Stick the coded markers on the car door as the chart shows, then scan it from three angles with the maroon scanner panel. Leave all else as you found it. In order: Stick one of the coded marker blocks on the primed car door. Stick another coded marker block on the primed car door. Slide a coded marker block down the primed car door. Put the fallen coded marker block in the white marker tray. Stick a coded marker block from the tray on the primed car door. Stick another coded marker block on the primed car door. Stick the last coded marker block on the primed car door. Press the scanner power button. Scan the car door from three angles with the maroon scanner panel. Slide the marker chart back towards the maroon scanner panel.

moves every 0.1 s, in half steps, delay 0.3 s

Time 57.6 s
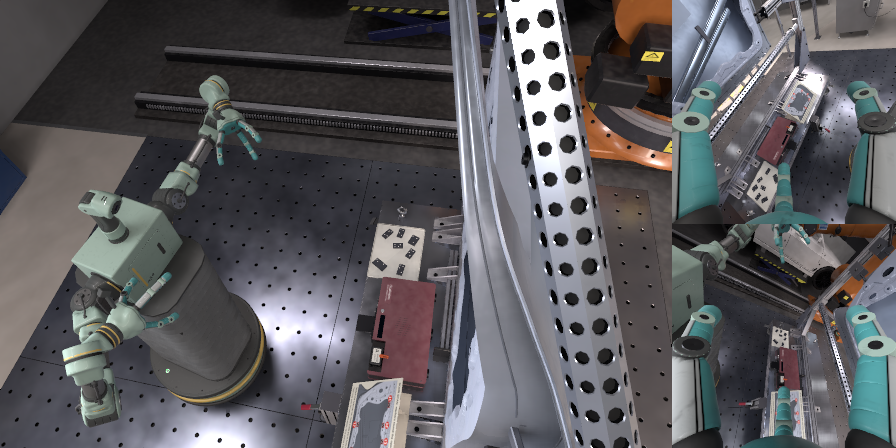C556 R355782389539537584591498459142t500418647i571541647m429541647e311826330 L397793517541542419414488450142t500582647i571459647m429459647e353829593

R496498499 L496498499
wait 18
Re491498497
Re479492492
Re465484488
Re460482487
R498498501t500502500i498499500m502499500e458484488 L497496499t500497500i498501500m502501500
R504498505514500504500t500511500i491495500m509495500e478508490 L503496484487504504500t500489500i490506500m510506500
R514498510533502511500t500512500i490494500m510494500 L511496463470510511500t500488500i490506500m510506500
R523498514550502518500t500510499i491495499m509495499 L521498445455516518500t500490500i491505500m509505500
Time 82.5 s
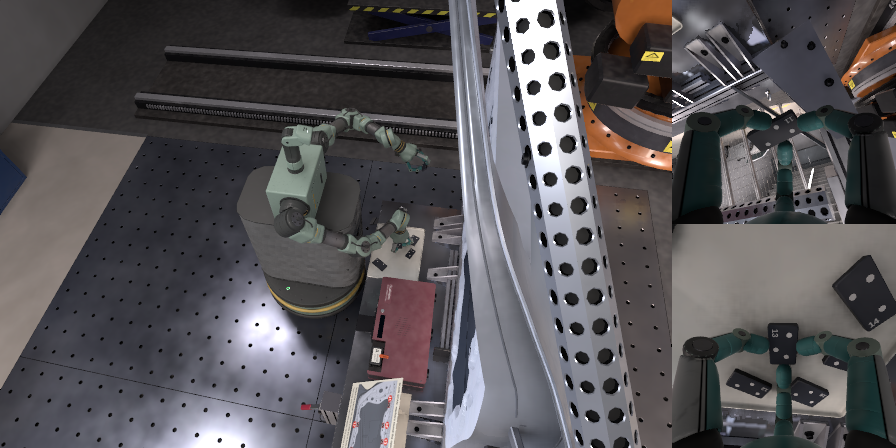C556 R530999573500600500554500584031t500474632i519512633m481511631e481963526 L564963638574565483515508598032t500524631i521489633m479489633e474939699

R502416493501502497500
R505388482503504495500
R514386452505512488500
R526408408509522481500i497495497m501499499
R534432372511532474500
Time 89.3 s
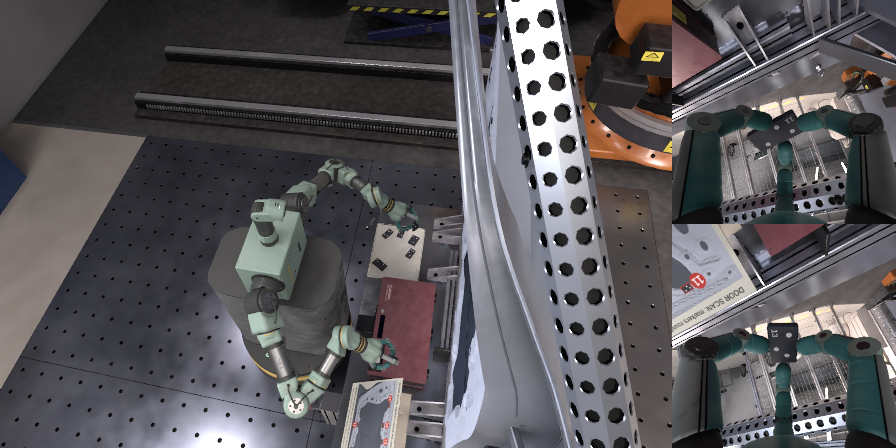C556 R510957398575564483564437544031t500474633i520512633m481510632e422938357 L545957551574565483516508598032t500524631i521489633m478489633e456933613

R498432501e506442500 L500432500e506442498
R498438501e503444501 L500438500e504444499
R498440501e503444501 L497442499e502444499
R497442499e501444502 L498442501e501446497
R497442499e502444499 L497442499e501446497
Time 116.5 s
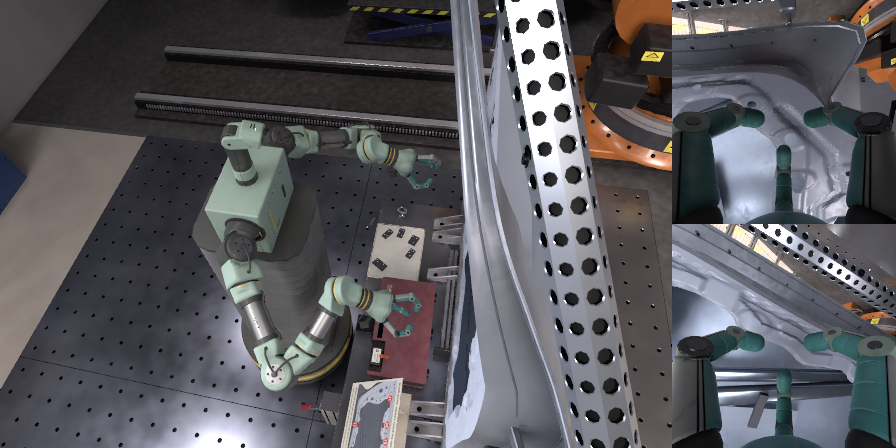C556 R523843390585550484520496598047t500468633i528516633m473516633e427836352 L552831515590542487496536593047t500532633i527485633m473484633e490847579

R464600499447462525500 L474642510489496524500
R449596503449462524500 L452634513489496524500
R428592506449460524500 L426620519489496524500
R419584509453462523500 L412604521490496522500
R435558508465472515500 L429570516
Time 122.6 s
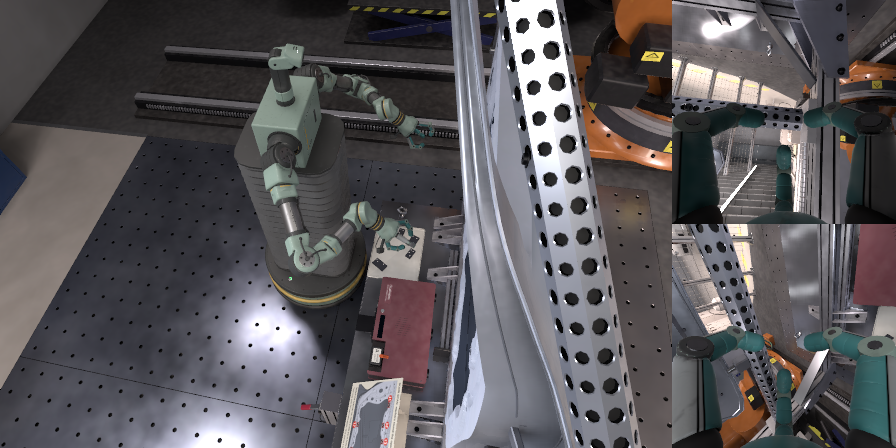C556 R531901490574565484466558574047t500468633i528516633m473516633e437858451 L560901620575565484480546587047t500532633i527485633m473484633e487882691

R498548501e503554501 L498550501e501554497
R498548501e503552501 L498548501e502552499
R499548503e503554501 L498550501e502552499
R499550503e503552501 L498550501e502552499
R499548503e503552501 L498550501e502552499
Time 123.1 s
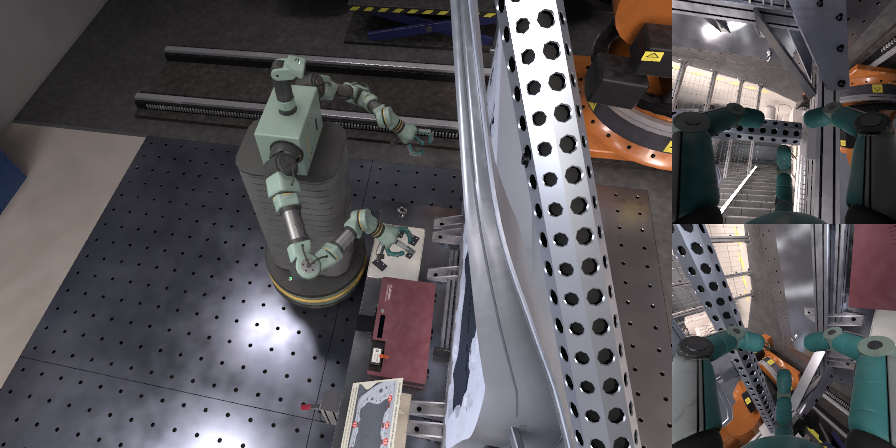C556 R531913490574565484466558574047t500468633i528516633m473516633e437872451 L560913620575565484480546587047t500532633i527485633m473484633e487896691

R498548501e503552501 L498548501e502552499
R498548501e503552501 L498548501e502552499
R498548501e503552501 L498546501e502552499
R498548501e503552501 L498548501e502552499
R498548501e503552501 L498548501e502552499
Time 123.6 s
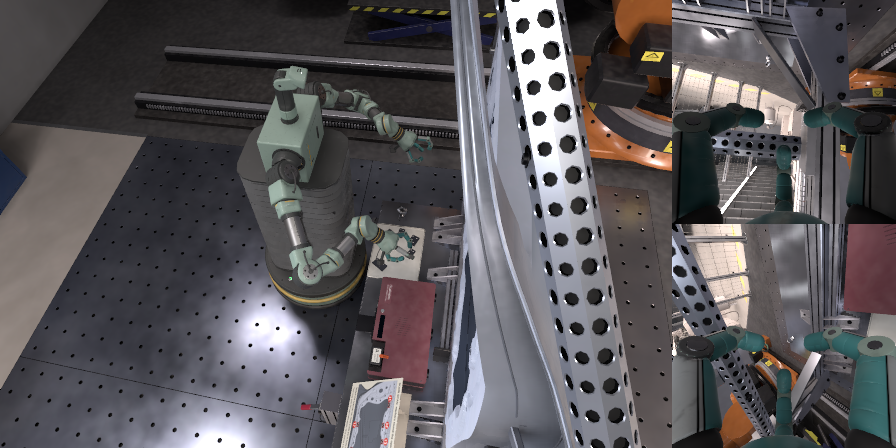C556 R531923490574565484466558574047t500468633i528516633m473516633e437880451 L560923620575565484480546587047t500532633i527485633m473484633e487904691

R498548501e503552501 L498548501e502552499
R498548501e503552501 L498548501e502552499
R498550501e503554501 L498552501e499554498
R498550501e503554501 L498552501e499554498
R498550501e503554501 L498552501e499554498
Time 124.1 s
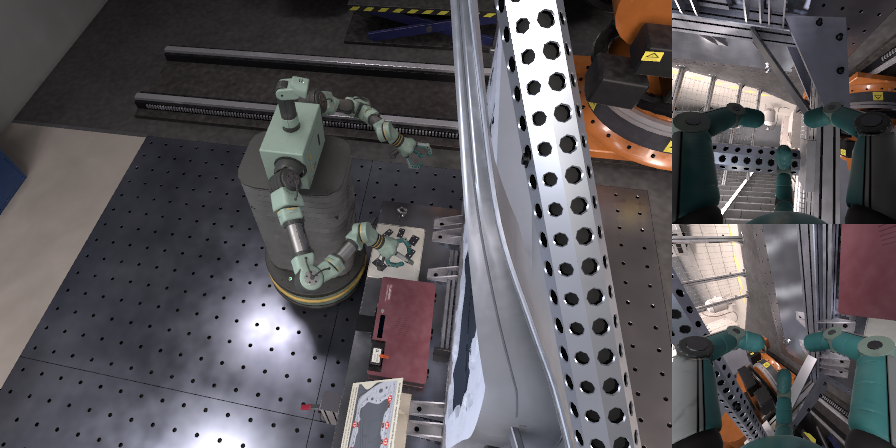C556 R531934490574565484466558574047t500468633i528516633m473516633e437891451 L560934620575565484480546587047t500532633i527485633m473484633e487915691

R498548501e503552501 L499548503e502552499
R498550501e503554501 L498550501e502552499
R498550501e503554501 L498548501e502552499
R498550501e503554501 L498550501e501554497
R498550501e503554501 L498550501e501554497
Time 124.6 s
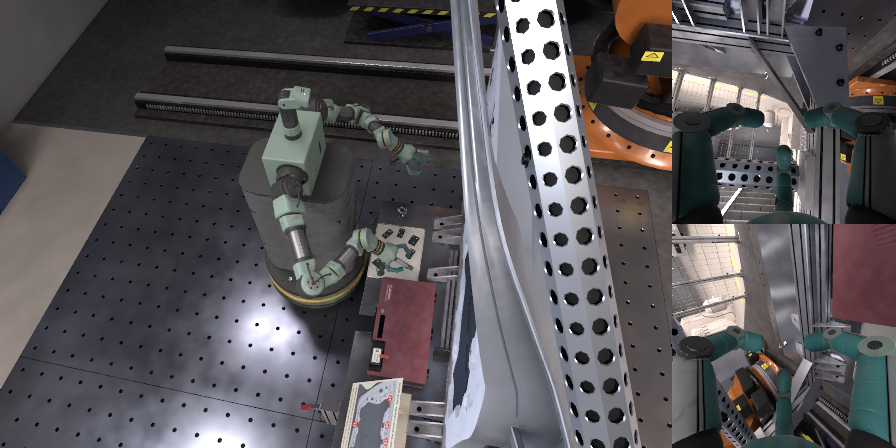C556 R531945490574565484466558574047t500468633i528516633m473516633e437902451 L560945620575565484480546587047t500532633i527485633m473484633e487926691

R498550501e503554501 L498552501e501554497
R498550501e503554501 L498550501e502554499
R498552501e503554501 L500550500e502554499
R498552501e503554501 L500550500e502554499
R498550501e503554501 L500550500e502554499
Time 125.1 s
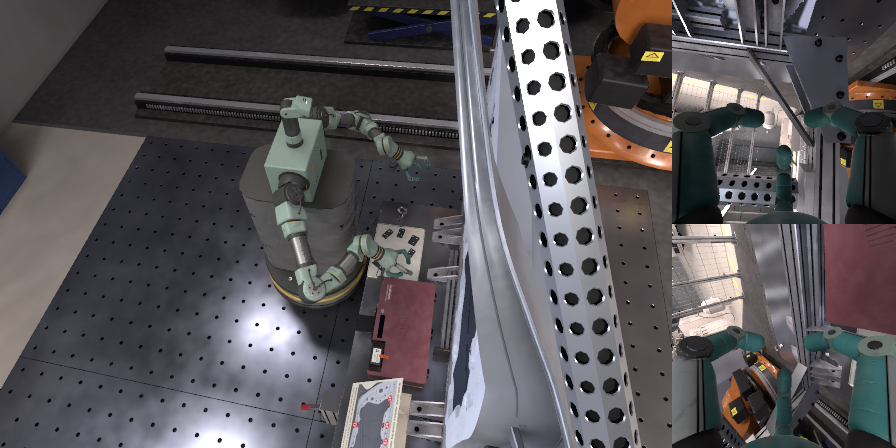C556 R531955490574565484466558574047t500468633i528516633m473516633e437913451 L560956620575565484480546587047t500532633i527485633m473484633e487937691

R500552500e503556501 L498554501e500554500
R498550501e503556501 L498552501e500554500
R499550503e503554501 L498550501e500554500
R499546503e504552501 L498546501e502552499
R498540501e504550499 L498540501e506550498
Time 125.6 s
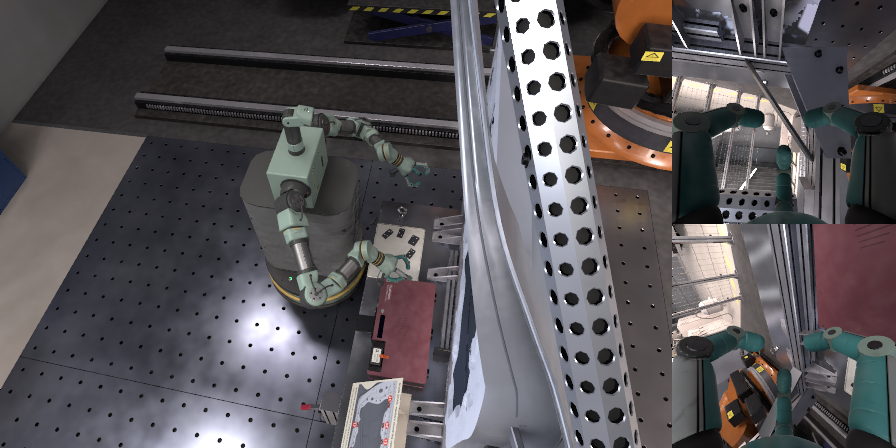C556 R531967490574565484466558574047t500468633i528516633m473516633e437924451 L560966620575564484480546587047t500532633i527485633m473484633e487948691

R500534500e504544499 L498534501e506544498
R500524500e504532499 L498524501e506534498
R500514500e504520501 L501514502e502520499
hold
hold
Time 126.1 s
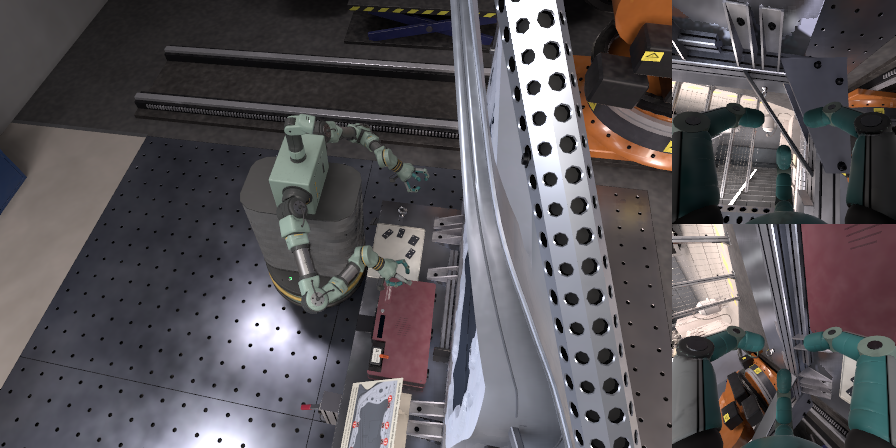C556 R531977490574565484466558574047t500468633i528516633m473516633e437935451 L560977620575565484480546587047t500532633i527485633m473484633e488958691

hold
L504538472498498515500
L507576443497498530500
L509604414497498543500
L503608403500498546500
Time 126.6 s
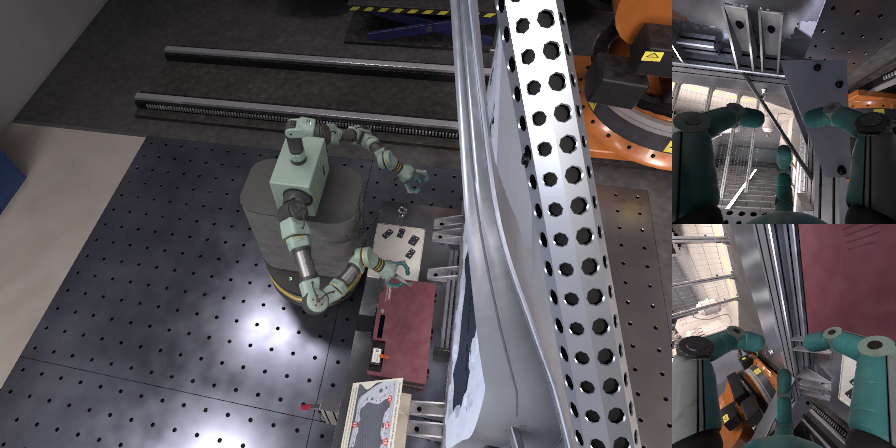C556 R531978490574565483466558574047t500468633i528516633m473516633e437937450 L560978620575565484480546587047t500532633i527485633m473484633e488961691

L491600396502500547500
L478594389502502547500
L472584383504504547500
L470576377506504546500
L467566374510506545500
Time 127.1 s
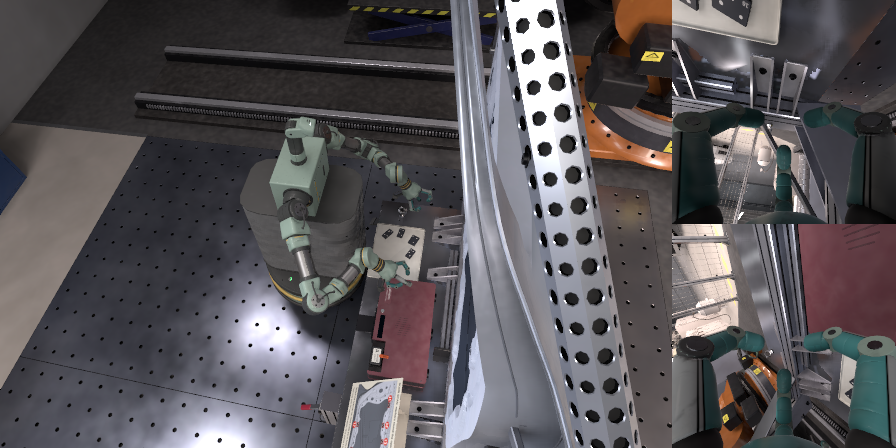C556 R531979490574565484466558574047t500468633i528516633m473516633e437937451 L560999602552584484466538586047t500532633i527485633m473484633e495968673

L460556370514508544500
L449544369518510543500
L441536372519510542500
L443548392520510536500
L454560418517508526500
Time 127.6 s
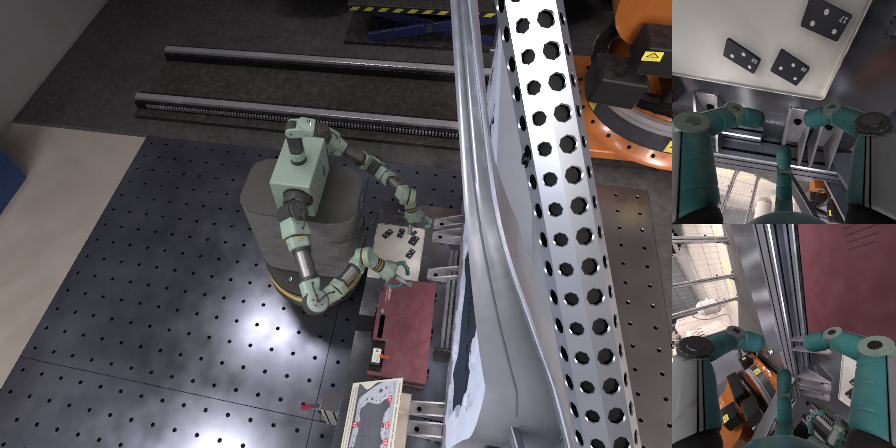C556 R531979490574565484466558574047t500468633i528516633m473516633e437937451 L553999577522597489460520589047t500532633i527485633m473484633e502970646

L471552455511506515500
L485530479
hold
hold
hold
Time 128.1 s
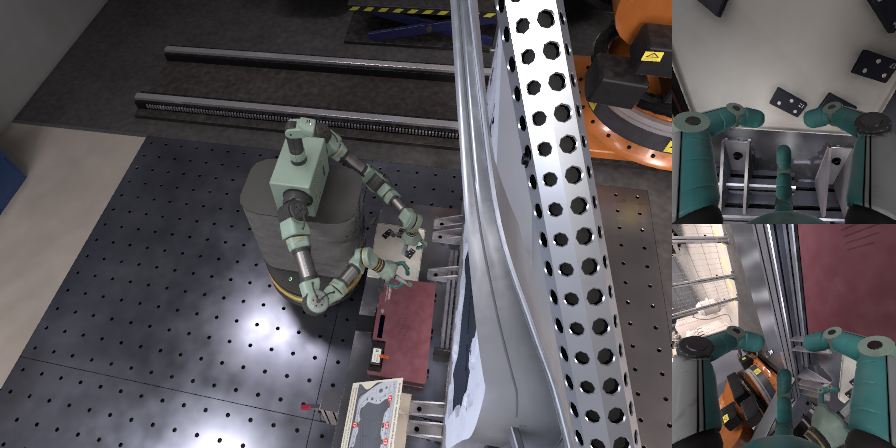C556 R531979490574565484466558574047t500468633i528516633m473516633e437937451 L542999558500600500463500593047t500532633i527485633m473484633e504965617

hold
hold
hold
L503498501
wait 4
L495534504
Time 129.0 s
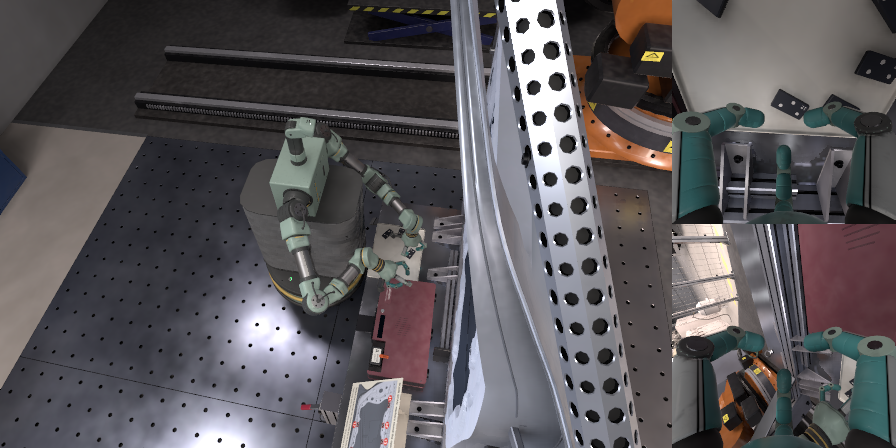C556 R531979490574565484466558574047t500468633i528516633m473516633e437937451 L543999558500600500463500593047t500532633i527485633m473484633e504965616

L492566507
L490582507
L495566504
R499496503 L498542501
L499526503
L499512503
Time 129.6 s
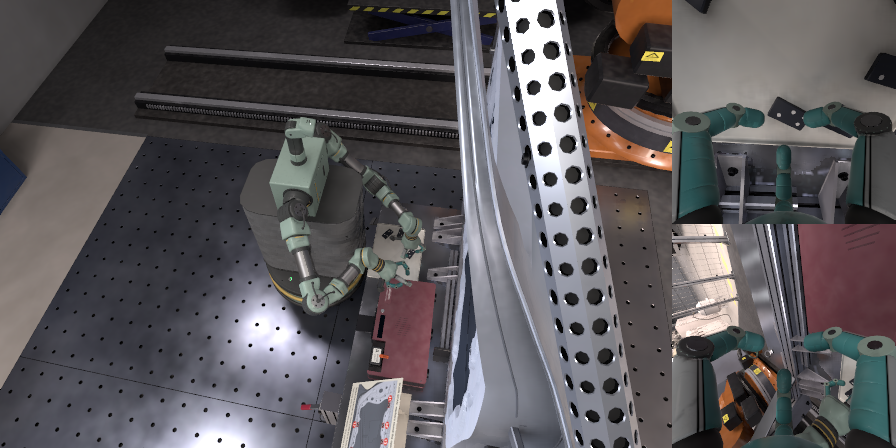C556 R531979490574565484466558574047t500468633i528516633m473516633e437937451 L542999559500600500463499593047t500532633i527485633m473484633e502966615

hold
hold
hold
Lt500496500i496502500m504502500
hold
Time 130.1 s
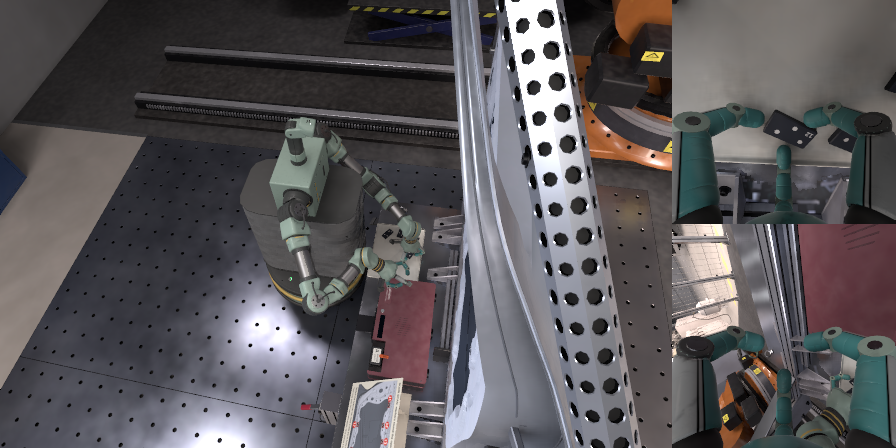C556 R531979490574565484466558574047t500468633i528516633m473516633e437937451 L542999559500600500463500593047t500532633i527485633m473484633e501967614

Li496502500m505503500
Lt500494500i496502500m505503500
Li496502500m505503500
Lt500496500i496502500m505503500
Lt500501500i499500500m501501499
Lt500499498i497502498m504503497
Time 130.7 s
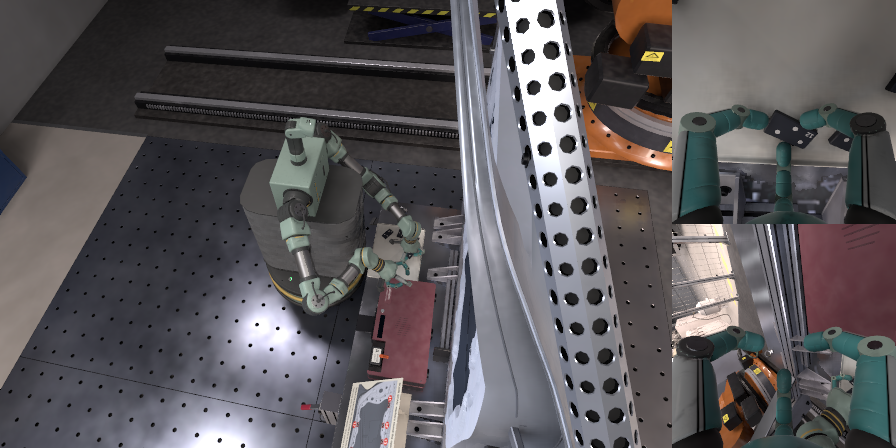C556 R531979490574565484466558574047t500468633i528516633m473516633e437937451 L542999559500600500463500593036t500527633i523487633m478487633e501967614

Lt500498497i496502497m505503496
Lt500496498i496502498m505503497
hold
Lm504504498
R500512515502500506500 L498492501
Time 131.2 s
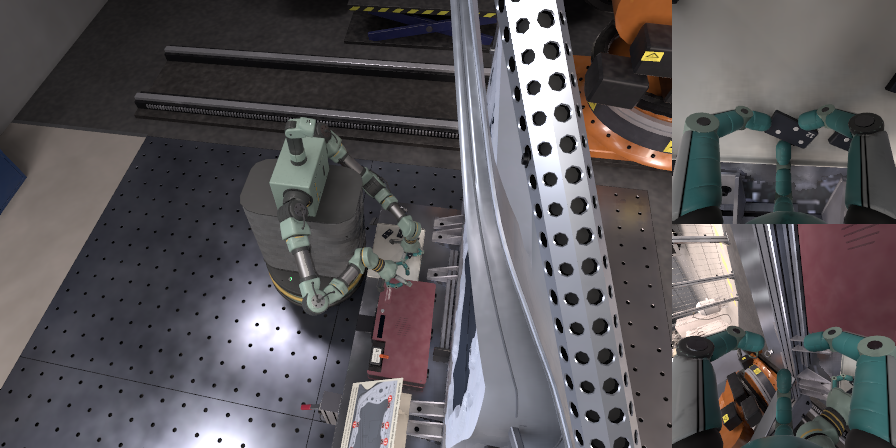C556 R531979490574565484466558574047t500468633i528516633m473516633e437937451 L542999559500600500463500593033t500526632i521488632m480488633e501967614

R504538541506498513500 L498484501
R508564565511496522500 L499468503
R509576581514492525500 L501446502
R506576588515492529500 L502420508497498499500
R504570593513490527500 L507394517494494500500
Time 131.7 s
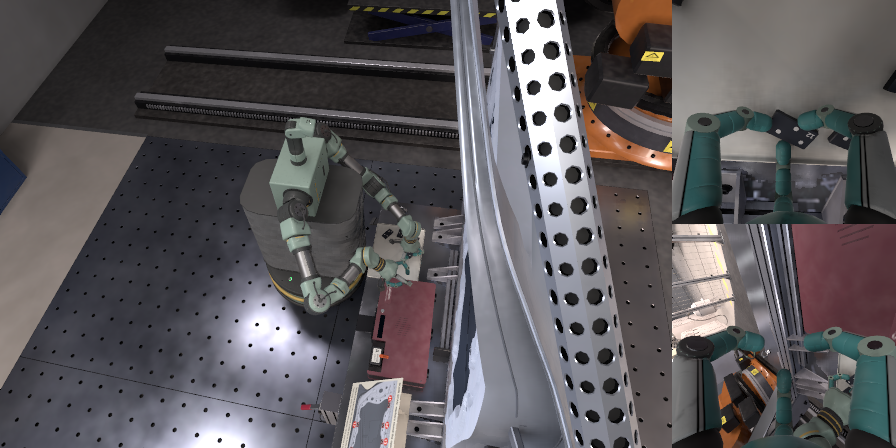C556 R531982493572568485463555575047t500468633i528516633m473516633e439938451 L542999558500600500463500593032t500525633i520489632m480487633e501967614

R501566596511490528500 L519400547487484498500i498502499m504505497
R497562599509488529500 L536436589476472497500
R496558602509486529500 L550470627470464492500
R495554606506484527500 L557486648467460489500
R493550607506484525500 L558478652471462482500
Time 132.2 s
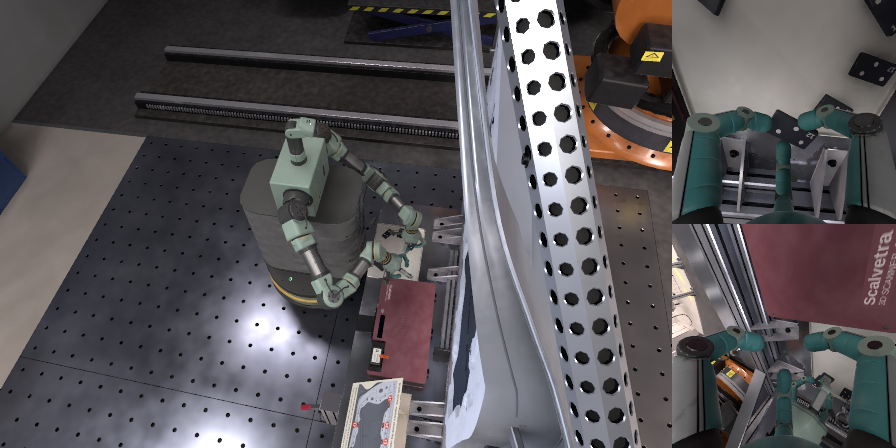C556 R532998512558582496449540576047t500468633i528516633m473516633e451947460 L544999562501600496459505591032t500525633i520489632m480488633e503967621

R490546608504482526500 L553468651476466478500
R486540609504482526500 L548458648482470476500i499501500m504506497
R483536612502480527500 L542450648485472473500
R481530613500478525500 L537440646489474472500e454488621
R477528614498476526500 L534432642492476469500e452484614
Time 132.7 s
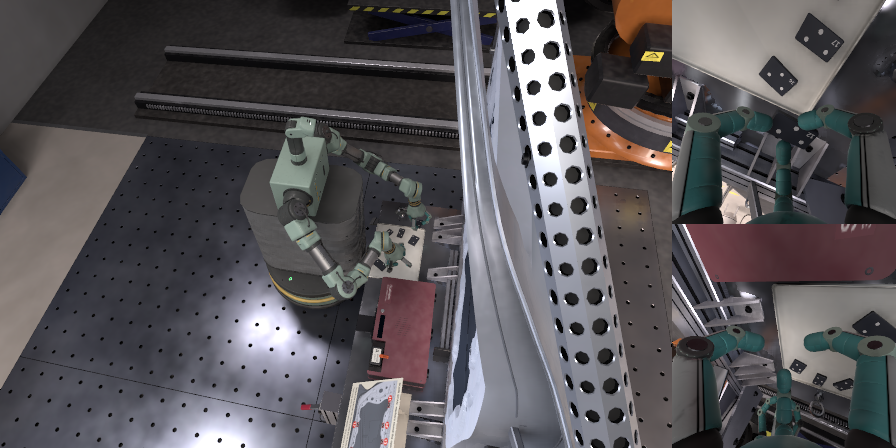C556 R531999534541591506434525571047t500468633i528516633m473516633e463954473 L555999591515596477438527574032t500525633i520489632m480488633e499971652

R474522613497474524500 L530422637494480468500e456476606
R472518613494474523500 L528414632498484467500e456468602
R471514614493472523500 L525404626500486466500t500497498i501500500m503504498
R467510615490470522500 L519396620501488464500
R464504614488466521500 L512388612503490463500i498500499m503503498
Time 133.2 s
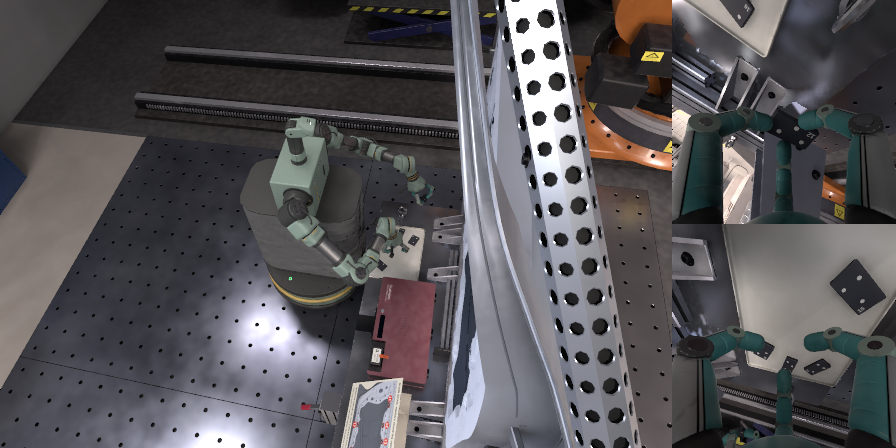C556 R525999560520597510419511557047t500468633i528516633m473516633e478957493 L565999623541588475435547559032t500526633i519489632m479488633e488967683

R460500613485464519500 L505378603506494460500
R462510600484468517500 L499368590510498459500
R471538576487474512500 L494362581512502458500i500501500m503504498e459436576
R481550546492484507500 L491382559510504465500e465448557
R490538522497492503500 L492424534
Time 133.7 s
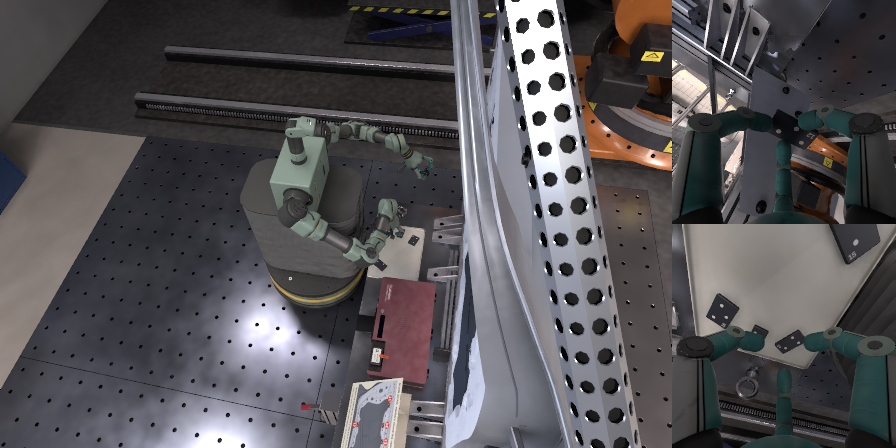C556 R518999581505600505408503538047t500468633i528516633m473516633e487957511 L568984645562576480444561556032t500525633i519489632m479488633e481959699

R496514508 L495466512
R498502501 Li498500499
hold
Li499500500
hold
